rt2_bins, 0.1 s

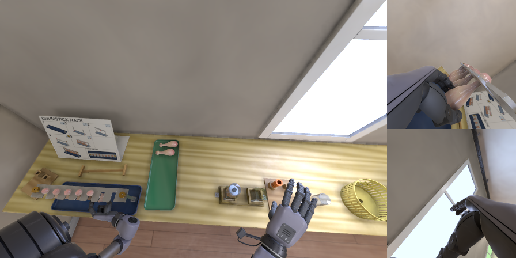R 447 -165 414, 89 -5 -45, 45 1 89, 96, tips 15 -12 123, 26 105 124, 5 106 125, -16 106 122, -40 102 103. L 42 504 101, 48 87 -4, 87 -48 -2, 43, tips 14 -17 124, 23 -75 126, 5 -75 125, -12 -43 56, -28 -40 51. Base. Camera 218 38 938, 45 30 -84, 55 -83 0

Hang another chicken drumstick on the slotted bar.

0 128 128 128 128 128 128 0 128 128 128 128 128 128 128 128 128 128 128 128 128 128 128 128 128 128 128 128 128 116 128 128 128 128 128 128 128 128 128 128 129 130 128 129 130 128 128 128
